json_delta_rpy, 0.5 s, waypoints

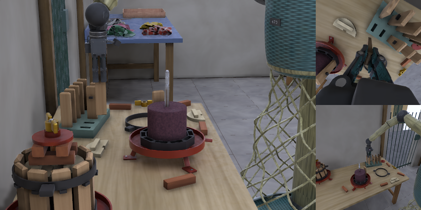R 859 -189 955, 0 0 -100, -32 -95 0, 13. Base. Camera 1421 1436 1363, -42 -86 -29, -90 44 0

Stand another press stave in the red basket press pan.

{"arm": {"position": {"x": -54.4, "y": 150.2, "z": 34.5}, "rotation": {"roll": 0.2, "pitch": 0.1, "yaw": 35.8}, "grip": 0.00}, "base": {"forward": 0.2, "left": 0.0, "turn_left": 0.0}}
